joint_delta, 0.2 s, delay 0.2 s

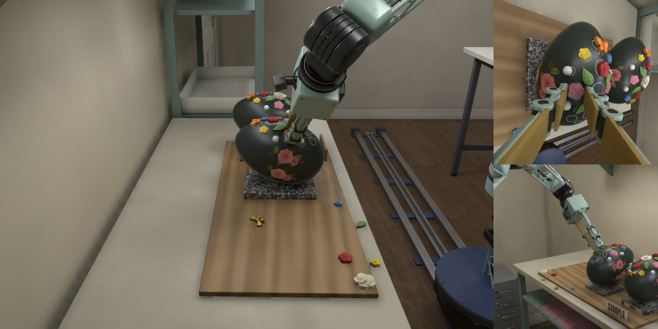R joints -38 59 55 -38 88 50, 890 410 1066, 15 -66 -74, -9 -75 65, 30. Torso joints 149. Base. Camera 966 1412 1446, 3 -90 -43, -100 -3 -1

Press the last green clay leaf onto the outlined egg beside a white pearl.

R499499499500502499500
